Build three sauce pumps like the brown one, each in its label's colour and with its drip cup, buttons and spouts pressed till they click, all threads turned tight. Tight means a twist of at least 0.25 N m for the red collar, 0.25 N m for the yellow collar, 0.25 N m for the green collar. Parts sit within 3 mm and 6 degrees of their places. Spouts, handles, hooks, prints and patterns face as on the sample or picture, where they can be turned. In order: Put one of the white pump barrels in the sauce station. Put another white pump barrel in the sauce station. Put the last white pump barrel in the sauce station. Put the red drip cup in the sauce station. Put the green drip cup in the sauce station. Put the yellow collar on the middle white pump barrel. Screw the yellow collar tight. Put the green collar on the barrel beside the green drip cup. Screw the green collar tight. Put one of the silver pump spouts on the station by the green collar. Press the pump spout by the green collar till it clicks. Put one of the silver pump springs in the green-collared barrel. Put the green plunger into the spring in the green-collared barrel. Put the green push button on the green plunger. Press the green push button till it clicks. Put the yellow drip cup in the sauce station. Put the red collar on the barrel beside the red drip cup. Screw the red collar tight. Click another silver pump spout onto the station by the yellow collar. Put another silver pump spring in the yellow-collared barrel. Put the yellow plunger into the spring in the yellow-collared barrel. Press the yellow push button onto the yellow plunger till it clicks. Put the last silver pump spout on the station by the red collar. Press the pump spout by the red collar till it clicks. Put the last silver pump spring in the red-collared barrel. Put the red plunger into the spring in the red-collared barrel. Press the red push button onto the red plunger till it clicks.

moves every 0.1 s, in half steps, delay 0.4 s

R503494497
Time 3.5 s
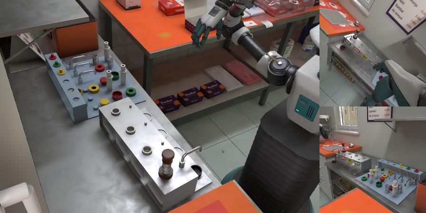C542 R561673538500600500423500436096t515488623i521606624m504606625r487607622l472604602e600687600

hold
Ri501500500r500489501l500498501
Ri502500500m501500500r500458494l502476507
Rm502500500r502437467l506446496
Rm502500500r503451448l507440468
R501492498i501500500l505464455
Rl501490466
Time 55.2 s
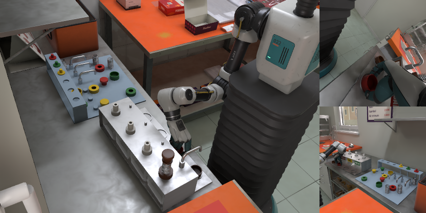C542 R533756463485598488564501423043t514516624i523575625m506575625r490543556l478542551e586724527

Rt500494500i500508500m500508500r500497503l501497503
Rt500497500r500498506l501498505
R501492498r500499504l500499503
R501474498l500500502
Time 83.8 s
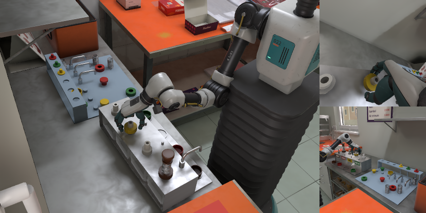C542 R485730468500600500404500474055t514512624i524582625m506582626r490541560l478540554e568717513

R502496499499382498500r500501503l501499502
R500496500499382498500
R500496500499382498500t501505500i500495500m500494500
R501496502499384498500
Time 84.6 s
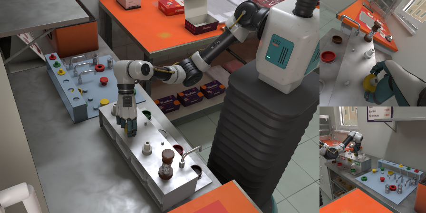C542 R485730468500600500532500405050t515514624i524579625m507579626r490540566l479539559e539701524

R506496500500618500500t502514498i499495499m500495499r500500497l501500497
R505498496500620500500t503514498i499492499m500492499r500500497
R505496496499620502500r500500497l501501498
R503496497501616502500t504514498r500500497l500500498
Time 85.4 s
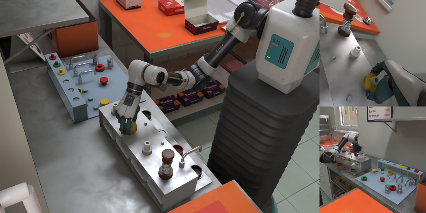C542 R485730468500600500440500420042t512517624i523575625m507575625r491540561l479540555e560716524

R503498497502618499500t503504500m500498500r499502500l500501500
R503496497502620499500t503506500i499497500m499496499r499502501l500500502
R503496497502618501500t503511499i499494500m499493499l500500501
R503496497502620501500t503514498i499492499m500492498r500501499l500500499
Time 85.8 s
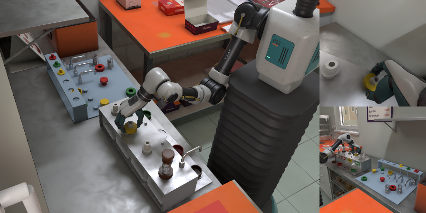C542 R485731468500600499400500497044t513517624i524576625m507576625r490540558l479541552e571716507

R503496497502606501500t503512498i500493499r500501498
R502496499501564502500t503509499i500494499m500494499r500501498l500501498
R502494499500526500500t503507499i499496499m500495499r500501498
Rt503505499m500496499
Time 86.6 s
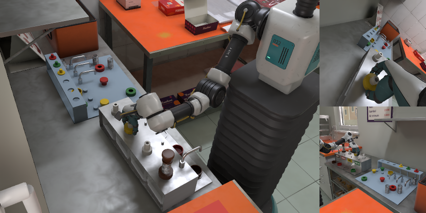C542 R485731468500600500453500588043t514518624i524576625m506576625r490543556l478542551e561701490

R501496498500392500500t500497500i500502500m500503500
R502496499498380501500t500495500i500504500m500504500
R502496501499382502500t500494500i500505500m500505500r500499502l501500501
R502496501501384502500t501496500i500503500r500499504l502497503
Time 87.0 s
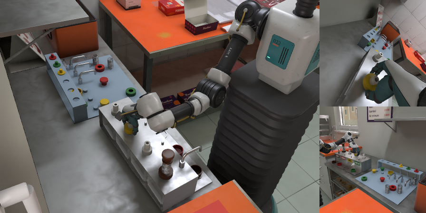C542 R485731468500600500441500581044t514517624i524577625m506576625r490543557l478542552e565705492

R502496501501384502500m500502500l501499503
R502496499500384500500r500499506l501499505
R502496501500386500500r500499505l500499504
R502496501500388500500r500499504l500499504
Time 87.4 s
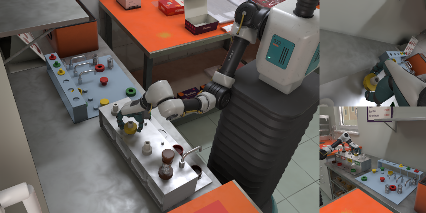C542 R485731468500600500401500512055t514512624i524582625m506582626r490542558l478541552e571715505

R504498501500386500500
R504496499499386498500r500500501
R502496499499384498500r500500501
R501496502499382498500
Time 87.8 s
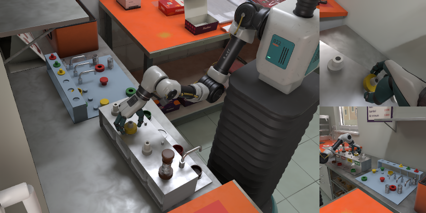C542 R485730468500600501423500437056t515511624i524582625m506583625r490541564l479539558e562717523

R501496502499382498500t500505500i500495500m500495500
R502496501499382498500
R502494499499432498500t500505500i500495500m500495500
R504496499499520498500t500501500i500499500m500499500
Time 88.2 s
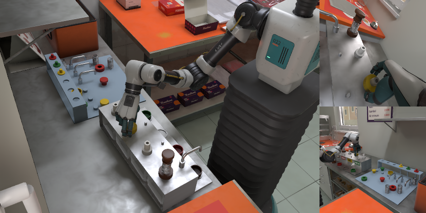C542 R485730468499600501493501400056t515511624i524582625m506583625r490540566l478539559e546708530

R505498503500588500500t500505500i500498500m500498500r500500499
R505498505500614500500t501510499i500496500m500496499r500500497l501501498
R504496501498620501500t502515498i499494499m500494498
R503496497499620502500t501512498m500494498r500500497l501501497
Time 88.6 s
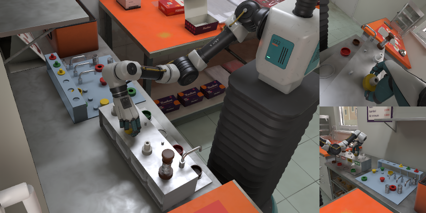C542 R485730467500600500550500413048t515515624i524577625m506578626r490540566l478539559e539701523

R503496495501616502500t501513498i499492499m500491498r500500497
R501496496500614500500r500500497l500500498
R501496498500614500500r500500497l500500498
R502496499502614501500t503511498i500495499m500494499l500500498
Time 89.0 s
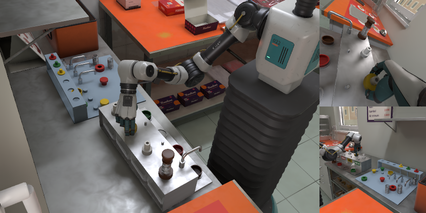C542 R485731468501600500474500403043t514518624i524576625m506577625r490540563l479540557e553713530

R502496499502614501500t502507499i500497499m500496499r500501497l500501498
R502496499502616501500t502505500i500498500m500497500l500501498
R504496499502618501500t502505500i499498500r499501499
R504496499502618499500t502506500i499497500m500496499
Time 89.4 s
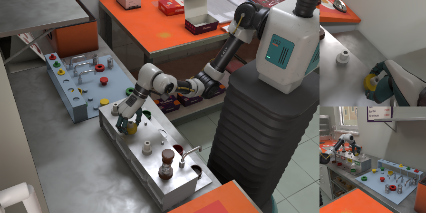C542 R485731468501600499413500452042t513518624i524575625m506576625r490540560l479540554e568717515

R504496499502620499500m500496499r500501501l500500501
R504498499502620499500t501503499i500497499
R504496499502584501500t500502500i500498500m500498500r500500501
R504496499502500499500t500501500i500499500m500499500r500499499l500500499
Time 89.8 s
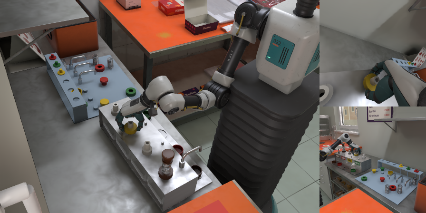C542 R485731468500600499404501529044t515518624i524576626m506577626r490541558l478541552e570712499

R504496501502424499500t500498500i500502500m500502500
R507496502500388500500t500496500i500504500m500504500
R504496501500382500500t500494500i500506500m500506500r500500501l501500501
R502496499501382502500i499505500r500500504l501499504
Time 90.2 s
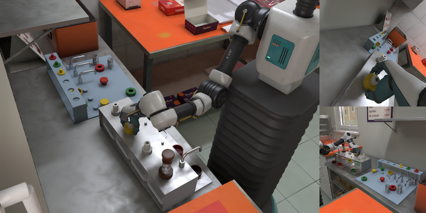C542 R484731468499600500443500582044t514517624i524576626m506577626r490542559l478541553e564705492

R500496500501384502500i500502500m500501500l500499503
R500496500501384502500l500500503
R502496499500386500500r500500502l500500502
R504498499500388500500r500500502
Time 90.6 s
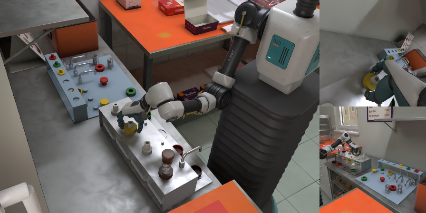C542 R485731468501600500402501520054t515513625i524582626m506582626r490541558l478541553e572715504

R504496501500388500500r500500502l500500502
R502496501499384498500r500500502
R502496501499384498500r500500502l500500501
R500498500499384498500r500500502
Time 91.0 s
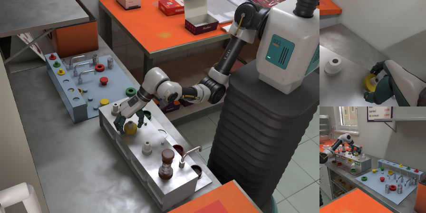C542 R485731468500600500418500443057t515511625i524583626m506583626r490541562l478540557e563717521

R500496500499384498500t500505500i500495500m500494500l501499501
R500494500499382498500
R502494501499402498500i500495500m500494500
R504496499499484498500t500500499i499499500m500499499
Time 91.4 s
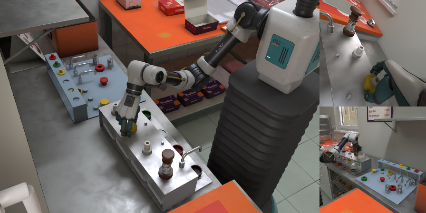C542 R485731468499600500485500401057t515511625i524583626m506583626r490541565l478540558e547709530

R504496501500566500500t500504500i499498500m500498499r500500499
R505496505500610500500t500510499i499496499m500496498r500500497l500500497
R505496503500618500500t501515498i500494499m500494498
R504498499500620500500t501512498m500493498r500500497
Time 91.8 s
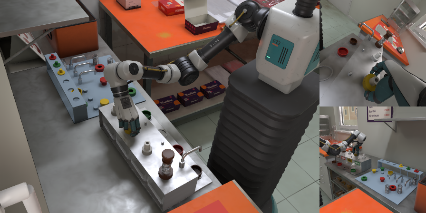C542 R485731467500600500553500415047t515514625i524577626m506576626r490541566l479539559e538700522

R501496498501618502500t502513498i500492499m500489498r500500497l501501498
R501496498501616502500i499492499l501501498
R503496497501614502500t503513498r500500497l500501498
R504496499501614502500t503512498i499495499m499493498l500500498
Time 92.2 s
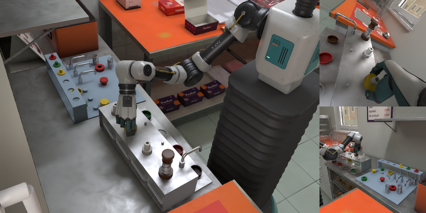C542 R485731468501600500483500402043t514518624i524576625m506576625r490541563l479540557e551712531

R504496499502616499500t503508499i500497500m500495499r500501497l500500498
R504496499502614499500t502506500i500498500l500501498
R504498499502618499500t501505500m500495499
R504498499502620501500r499501500
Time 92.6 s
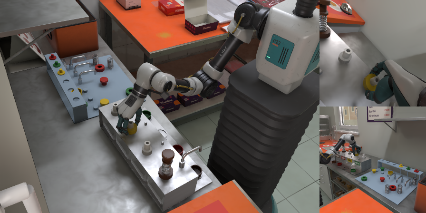C542 R485731468500600499417500445042t514517624i524574625m507575625r490541560l479541554e567718517

R504498499502620499500t501504499m500496499l500499501
R504498499502618499500t501503499i499498499r500500502
R504496499502610499500t501502500i500498500m500497500
R506496498502538499500t500501500i500499500m500499500r500500499
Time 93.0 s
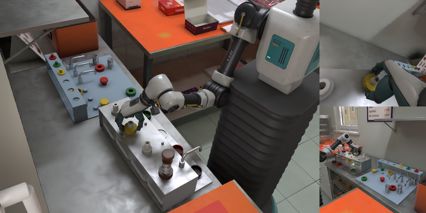C542 R485731468500600499402501522044t515517625i524576626m507576625r490541557l478542552e571713500

R506496498502448499500t500499500i500501500m500501500l500501499
R506496500502396499500t500497500i500503500m500503500
R504494501500382500500t500495500i500505500m500504500
R502496499500382500500i500505500m500505500r500499503l500500502
